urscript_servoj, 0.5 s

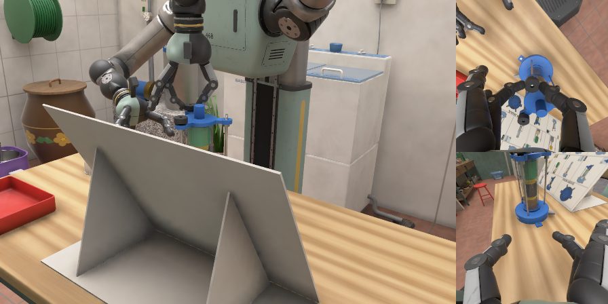R joints 35 38 -53 117 -43 -1 140, 433 93 94, 6 94 -35, 100 -6 0, 70, tips 0 -45 145, 23 101 130, 0 43 147, -23 102 129. L joints -38 135 51 126 -72 29 123, 430 245 207, -1 0 -100, -76 65 1, 21, tips 0 20 144, 23 -79 145, 0 -18 146, -23 -79 145. Torso joints 647. Camera 969 977 438, -62 -70 -35, -75 66 2
servoj([0.6124, 0.6568, -0.9334, 2.0351, -0.7432, -0.0132, 2.4387]) # right
rq_move(113) # right
set_thumb([0.000, -0.045, 0.145]) # right
set_index([0.023, 0.101, 0.130]) # right
set_middle([0.000, 0.043, 0.147]) # right
set_ring([-0.023, 0.102, 0.129]) # right
servoj([-0.6709, 2.3508, 0.8972, 2.1948, -1.2496, 0.4990, 2.1389]) # left
rq_move(213) # left
set_thumb([0.000, 0.020, 0.144]) # left
set_index([0.023, -0.079, 0.145]) # left
set_middle([0.000, -0.018, 0.146]) # left
set_ring([-0.023, -0.079, 0.145]) # left
set_torso([0.647])

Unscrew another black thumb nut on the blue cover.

servoj([0.6134, 0.6566, -0.9329, 2.0354, -0.7440, -0.0134, 2.4399]) # right
set_index([0.023, 0.103, 0.129]) # right
set_ring([-0.023, 0.103, 0.130]) # right
servoj([-0.6688, 2.3525, 0.8968, 2.1944, -1.2487, 0.4986, 2.8040]) # left
rq_move(207) # left
set_thumb([0.000, 0.023, 0.144]) # left
set_index([0.023, -0.080, 0.145]) # left
set_middle([0.000, -0.019, 0.146]) # left
set_ring([-0.023, -0.080, 0.145]) # left
